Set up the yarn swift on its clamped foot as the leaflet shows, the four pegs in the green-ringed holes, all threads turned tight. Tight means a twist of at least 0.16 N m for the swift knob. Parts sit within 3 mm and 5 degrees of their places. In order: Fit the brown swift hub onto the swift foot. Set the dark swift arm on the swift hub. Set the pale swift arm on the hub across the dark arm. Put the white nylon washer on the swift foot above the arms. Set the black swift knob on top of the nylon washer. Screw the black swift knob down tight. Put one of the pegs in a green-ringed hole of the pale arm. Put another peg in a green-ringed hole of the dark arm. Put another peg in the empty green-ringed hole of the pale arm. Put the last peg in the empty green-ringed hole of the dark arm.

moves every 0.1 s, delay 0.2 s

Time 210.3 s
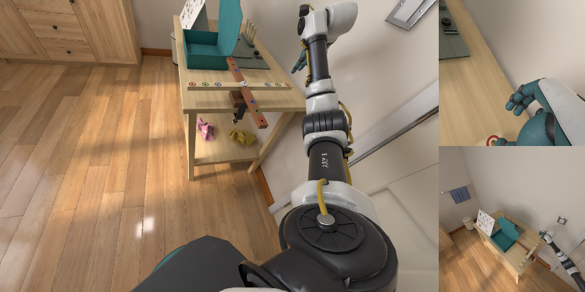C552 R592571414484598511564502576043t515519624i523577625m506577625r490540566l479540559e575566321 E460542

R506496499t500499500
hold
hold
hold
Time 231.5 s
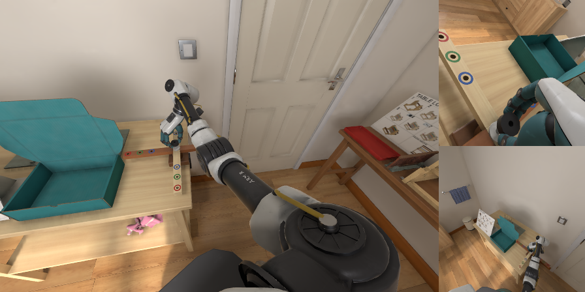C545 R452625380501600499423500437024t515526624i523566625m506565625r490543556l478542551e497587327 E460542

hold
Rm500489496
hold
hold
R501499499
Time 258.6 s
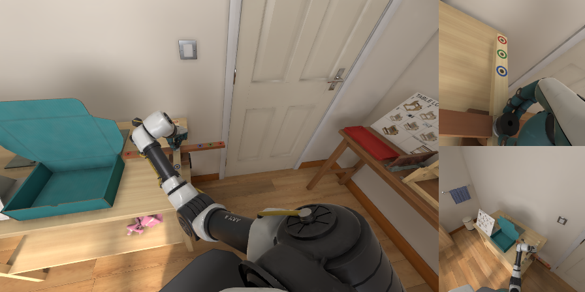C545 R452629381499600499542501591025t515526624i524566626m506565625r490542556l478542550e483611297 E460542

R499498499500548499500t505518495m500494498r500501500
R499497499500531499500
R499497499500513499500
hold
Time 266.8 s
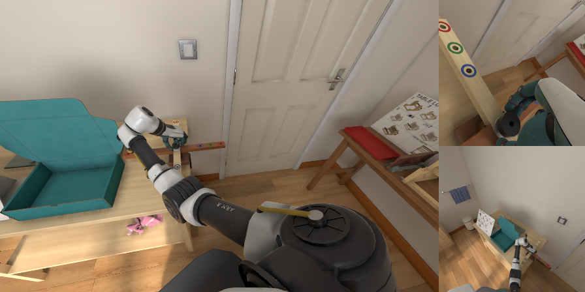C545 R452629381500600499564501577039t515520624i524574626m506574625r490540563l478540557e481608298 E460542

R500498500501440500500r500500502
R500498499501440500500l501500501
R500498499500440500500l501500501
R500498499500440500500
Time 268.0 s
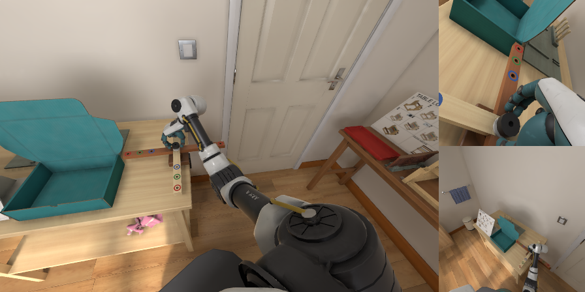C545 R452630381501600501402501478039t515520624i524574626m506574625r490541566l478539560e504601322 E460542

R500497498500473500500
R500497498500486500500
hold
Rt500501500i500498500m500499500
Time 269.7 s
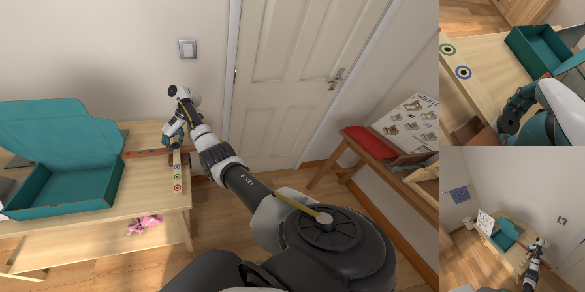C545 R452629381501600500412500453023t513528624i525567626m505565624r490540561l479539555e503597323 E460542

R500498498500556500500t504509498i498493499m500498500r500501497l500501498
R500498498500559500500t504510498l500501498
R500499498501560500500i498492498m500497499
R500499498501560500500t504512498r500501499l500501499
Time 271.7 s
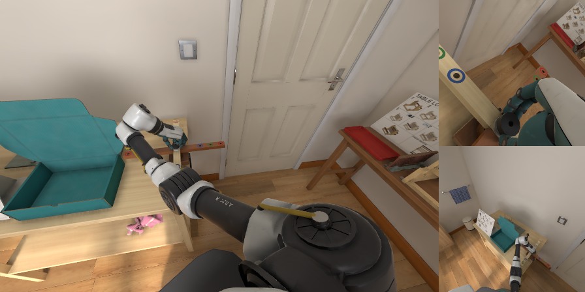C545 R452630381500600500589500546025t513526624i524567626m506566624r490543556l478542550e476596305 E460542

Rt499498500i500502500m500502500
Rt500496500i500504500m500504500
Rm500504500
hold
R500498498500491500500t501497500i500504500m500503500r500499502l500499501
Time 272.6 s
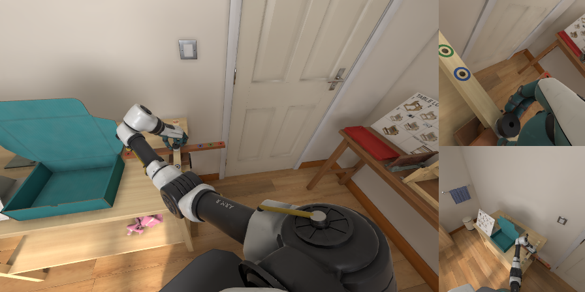C545 R452630381500600499575501566038t514520624i524574625m506573625r490541560l478540554e479604300 E460542

R501498499501444500500l500499504
R501498499501444500500r500500502
R500498499501444500500r500501502
R500499499500444500500
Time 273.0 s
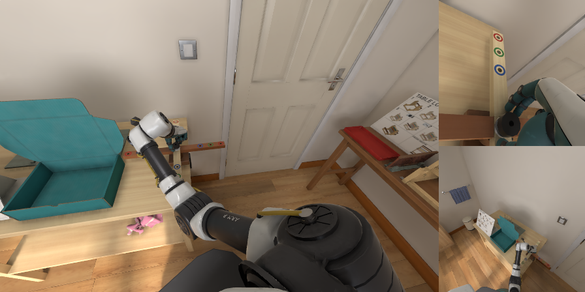C545 R452629381500600499509501600039t515520624i524574625m506574626r490539564l478539559e489616295 E460542

R500499499500444500500l501500500
R500498499500445500500
R500498499500444500500
R500498499499444501500
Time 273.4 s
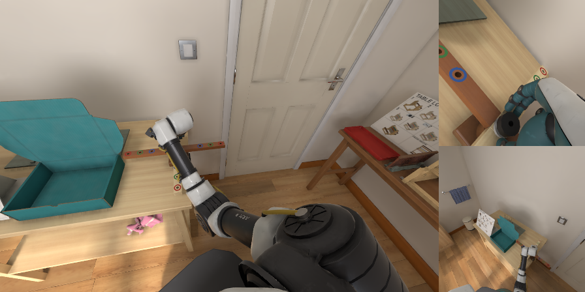C545 R452630381501600500437500577039t515520624i524574625m506574626r490540566l479539559e502618303 E460542

R500498499498444501500
R500497499499451501500
R500497499499471501500
R500497498499489500500
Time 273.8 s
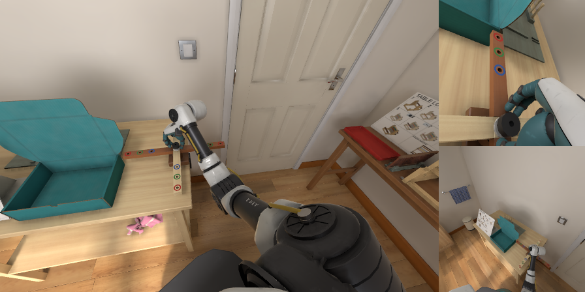C545 R452630381501600501401501511039t515520624i524574625m506574626r490540566l479539559e508609317 E460542

hold
Rt500508500i500491500m500491500
Rt500511500i500488500m500487500
Rt500511501i500488500m500488500
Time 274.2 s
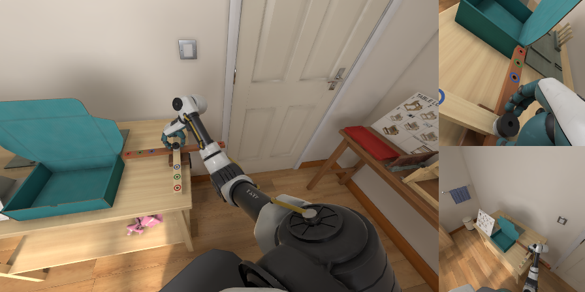C545 R452629381500600500400500493039t515520624i524574625m506574626r490540566l479539559e508607318 E460542

R500499499t501504499i499499499m500499498
Rt502521493i498493497m500493495r500500498l500500498
Rt504534485i497486494m500486492r500500497
R500498499500506500500t504536484i498483494m499483492r500500497l501500497
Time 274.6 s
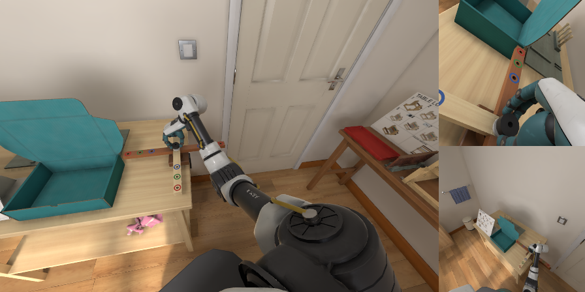C545 R452629381500600500400500494027t515525625i524567626m506567626r490540566l479539559e508607319 E460542

R499498499500525500500i498482493r500500497
R499498499501543500500t503537484i497479493m499480492r500500497l501501498
R499498499501552500500t503537483r500500497l500500498
R500498499501555500500r500500497l500500498
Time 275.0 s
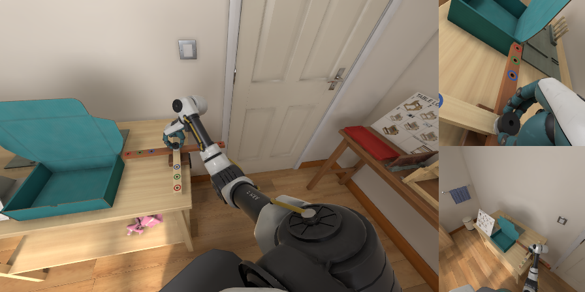C545 R452630381501600499401501515024t516528624i525566625m505566625r490540562l479539556e508612313 E460542

R500499499501555500500
R500499499501555500500t504538483r500501498l500501498
R500499499500554499500
R500499499500555499500
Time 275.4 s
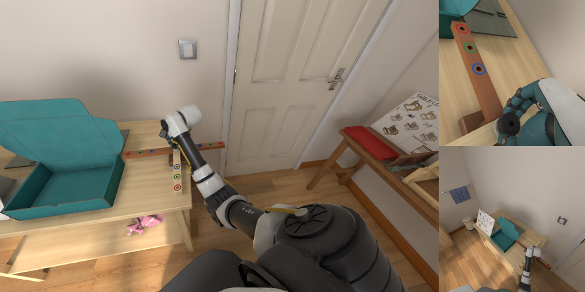C545 R452630381500600500438500578024t515527624i524565625m506566625r490540559l479540554e499619301 E460542

R500499499500555499500r500501499l500501498
R500499499501551499500
R501498499501543499500
R501498499501535499500i497482493r499501499
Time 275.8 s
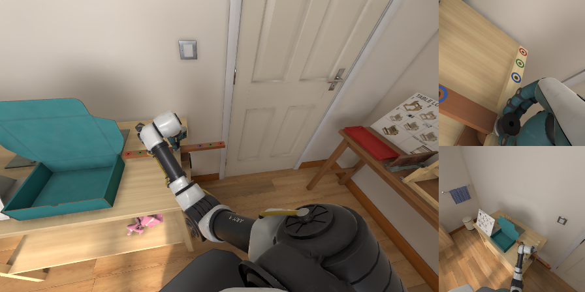C545 R452630381499600499509501600024t514527624i524565625m506566625r490541557l478541552e486614295 E460542

R502498498500531499500
R502498498500530500500t510538483m499479490r500501499
R502498498499530500500
R502498497499527500500t514537484i496484494
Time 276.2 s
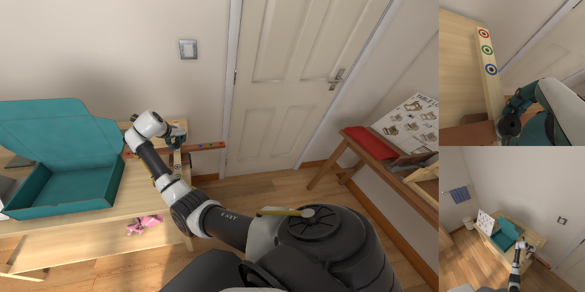C545 R452630381500600500555500584023t509528623i525563625m507568626r490542556l478541551e481607298 E460542

R503498497500517499500
hold
Rt517537484
hold
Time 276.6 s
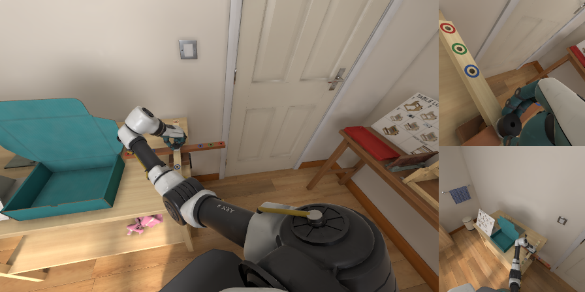C545 R452630381501600501576499565022t507528623i526563625m506567625r490543556l478541551e478602301 E460542

Rt516533488m499481492
Rt508516496i497493498m500491497
Rt500499500i500501500m500501500
Rt500498500i500503500m500503500
R502498497499501500500t500496500i500505500m500504500
Rt503489500i500511500m500510500r500498502l500499502
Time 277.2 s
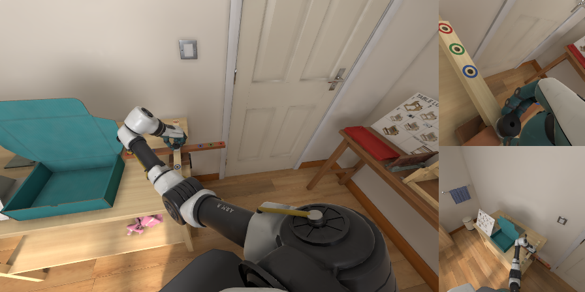C545 R453629381501600501577499564027t507526623i527566625m506569626r490543556l478541551e478602301 E460542

Rt506489500i498511500m500506500r500498506l500498505
Rt506494500i497507500
Rt504500501i498501500
R499493499t502502501r500500502l501500502
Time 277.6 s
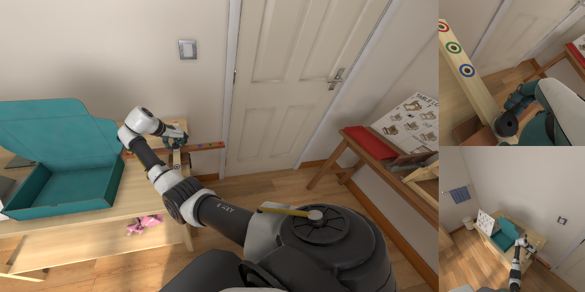C545 R452629381501600500577499564047t512515624i525577625m506576626r490540561l478539555e477602301 E460542

R500486499r500500502
R500481499t501501500i499500500r500500502l501500502
R500480498r500500502l500500502
R500485498t501500500r500500502
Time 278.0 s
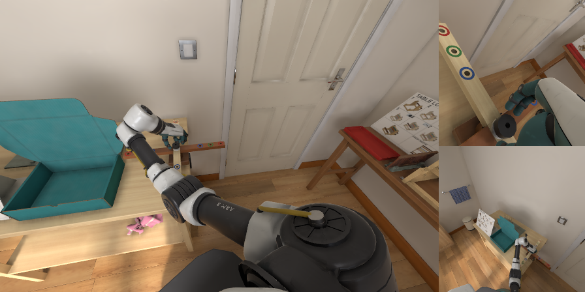C545 R452626381501600500577500564044t514517625i524576625m506576626r490541564l479539557e477600302 E460542

Rr500500502l500500502
R500497499
hold
hold
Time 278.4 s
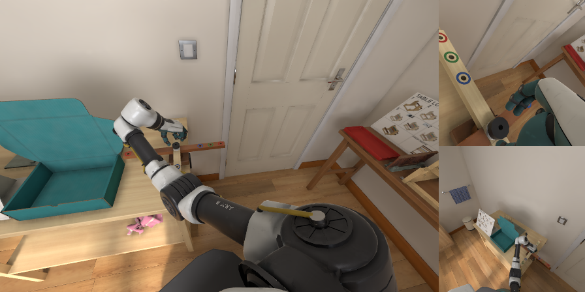C545 R452622381501600500577500564044t515517624i523576625m506576626r490540566l479539559e476599303 E460542

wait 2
Rt500498500i500503501m500498499
Rt500491501i498511502m499485491
Rt500481501i495521501m499472474
Rt500475499i494523498m500474461
Rt500480497i494517496m501485462
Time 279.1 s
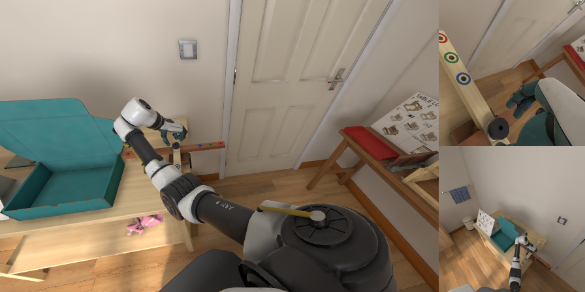C545 R452622381501600500577500564052t515508626i521589627m505559614r490540566l479539560e476599303 E460542

Ri498508497m501495480
Ri498503499m501498493
Rm500499496
hold
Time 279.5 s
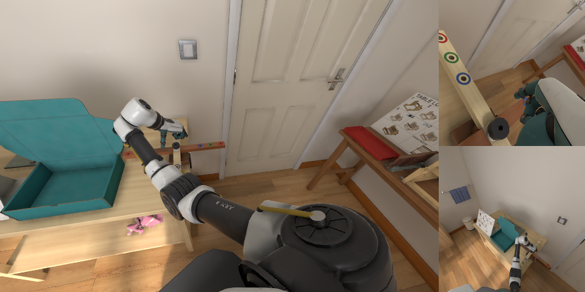C545 R452622381501600500577500564072t515488623i516606624m506544578r490540566l479539560e476599303 E460542

Rt500504501i499497501
R498490503501499501500t500518502i500488502
R496479508503498503500
R495466515505496504500t500513500i500487500
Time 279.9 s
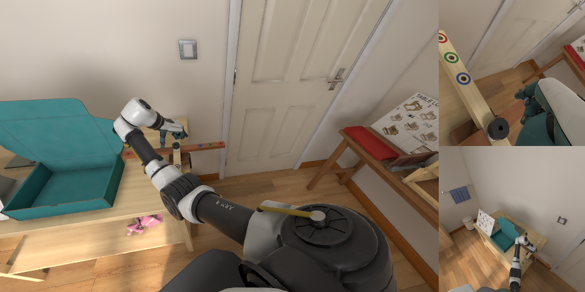C545 R452621382500600500577500564063t515494624i515601625m506543575r490540566l479539560e476599303 E460542

R494459519505494505500t500510500i500490500
R493455521506493506500t500513500i500489500
R493454522506494506500t500513500i500488500
R493454521506494506500t500510500i500489500
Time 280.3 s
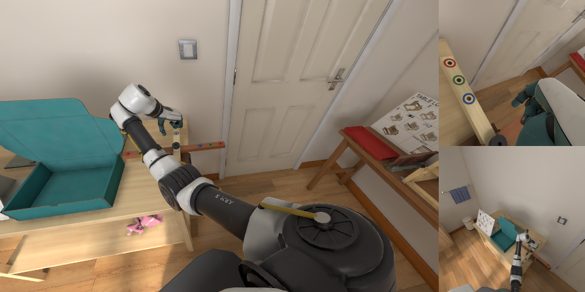C545 R449607390493600507572500569037t515512625i515585626m506543574r490540566l479539560e475592308 E460542

R492453522506494506500t500508500i500488500
R493454521506494506500t501503499i501494499
R493454521506494506500t501499500i500498500
R494459519505494506500t500504499i500494499
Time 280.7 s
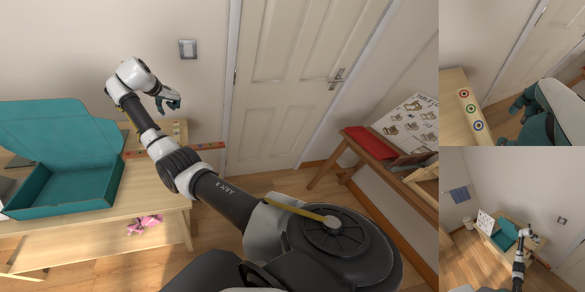C545 R446589399484598514566500575019t515523624i515571625m506543574r490540566l479539560e474581314 E460542

R495465516504495505500t501519495i502480495m500500498r500500498l500500498
R496476510503497503500t500501500i500499500m500501500r499500500l501500500
R498488503t501510498i501491498m500501499r500500499l500500499
Rt499492502i498509502m500500501r500500501l500500501
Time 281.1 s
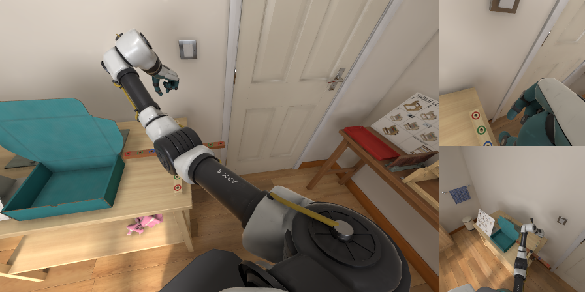C545 R444575406477596517561500579003t516533622i517559623m506543573r490540565l479539559e475570318 E460542

Rm500500501
hold
Rt500497501
B501502500
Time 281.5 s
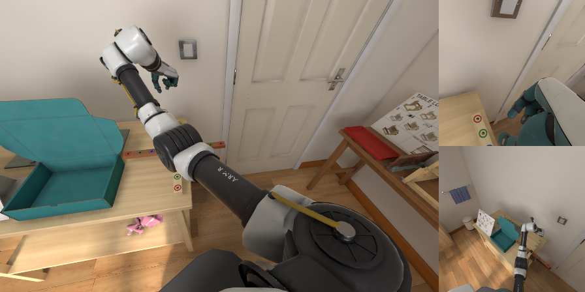C545 R444575407477596518561500580014t515526624i515567625m506544574r490540566l479539560e475570318 E460542

B504506500
B506509500
B508513500
B510516499
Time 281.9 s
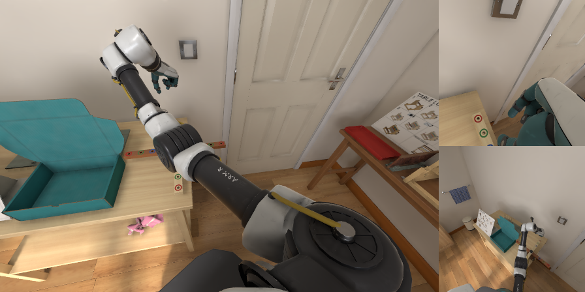C545 R443575407477596518561500580016t515525625i515568625m506544575r490540566l479539560e474570318 E460542

B513519499
B515523500
B517526500
B519529499
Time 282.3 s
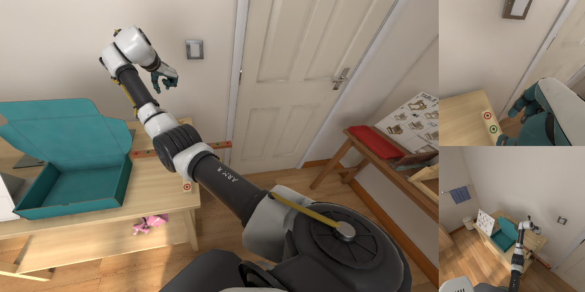C545 R443575407477596518561500580016t515525625i515568625m506544575r490540566l479539560e474570318 E460542

B521532499
B522534500
B524538500
B526541499
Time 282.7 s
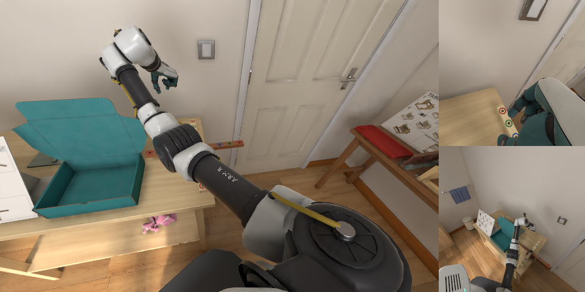C545 R443575407477596518561500580016t515525625i515568625m506544575r490540566l479539560e474570318 E460542

B528543499
B530546499
B532548499
B533551499
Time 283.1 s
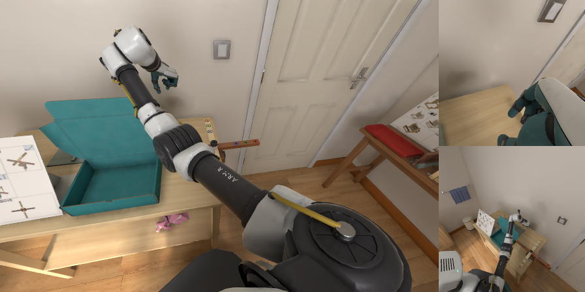C545 R443575407477596518561500580016t515525625i515568625m506544575r490540566l479539560e474570318 E460542

B534553499
B535554499
B536555499
B537558499
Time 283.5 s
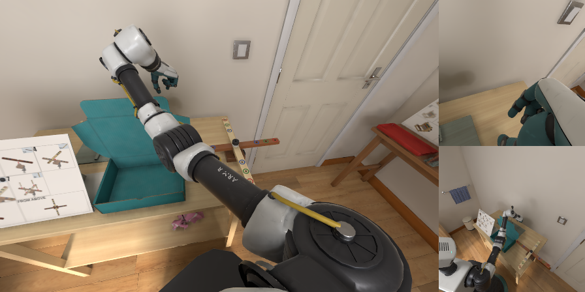C545 R443574407477596518561500580016t515525625i515568625m506544575r490540566l479539560e475570318 E460542

B539560499
B539560500
B540561499
B541563499
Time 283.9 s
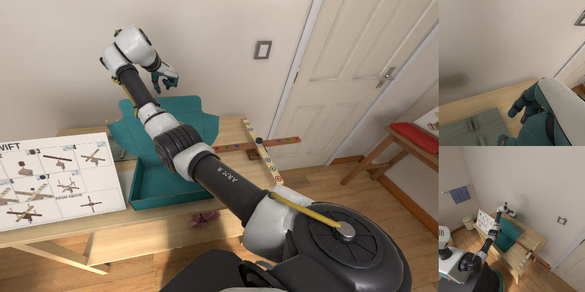C545 R443575407477596518561500580016t515525625i515568625m506544575r490540566l479539560e475570318 E460542

B540562499
B540563499
B541564499
B542564499
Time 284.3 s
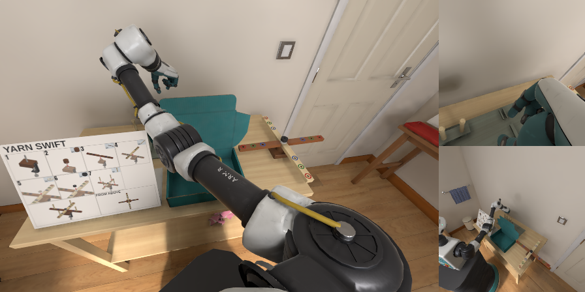C545 R444575407477596518561500580016t515525625i515568625m506544575r490540566l479539560e475570318 E460542

B542564499
B541563499
B540562499
B540562499
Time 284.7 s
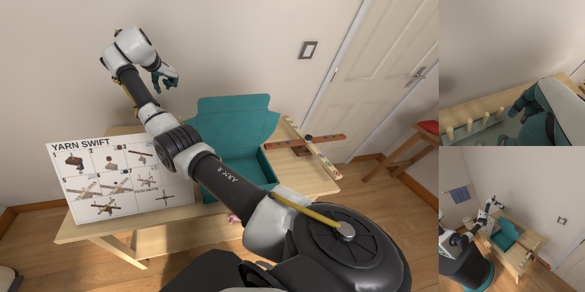C545 R444575407477596518561500580016t515525625i515568625m506544575r490540566l479539560e475570318 E460542

B540561499
B539560499
B538559499
B537557499
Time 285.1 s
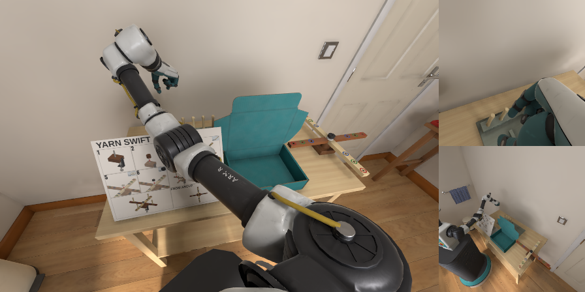C545 R444575407477596518561500580016t515525625i515568625m506544575r490540566l479539560e475570318 E460542

B536556499
B536555499
B535553499
B533550499
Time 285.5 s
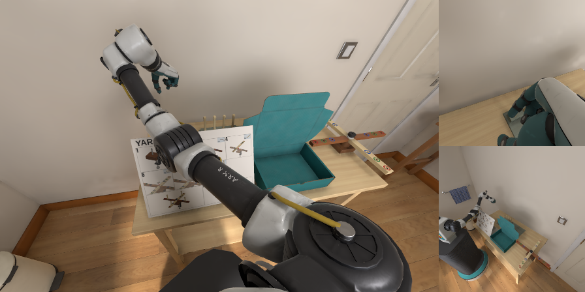C545 R444574407477596518561500580016t515525625i515568625m506544575r490540566l479539560e475570318 E460542

B531548499
B529546499
B528544499
B527541499
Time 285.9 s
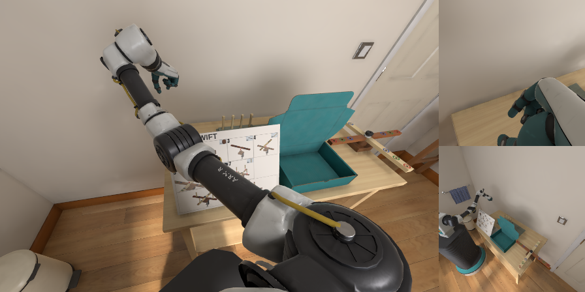C545 R444575407477596518561500580016t515525625i515568625m506544575r490540566l479539560e478570319 E460542

B525538500
B523535500
B520532499
B519530499
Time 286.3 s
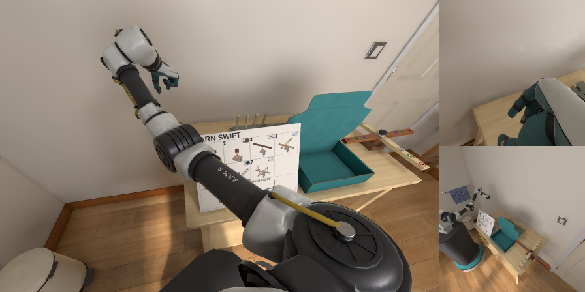C545 R444575407477596518561500580016t515525625i515568625m506544575r490540566l479539560e476570318 E460542

B517526500
B515522500
B512519500
B510516499
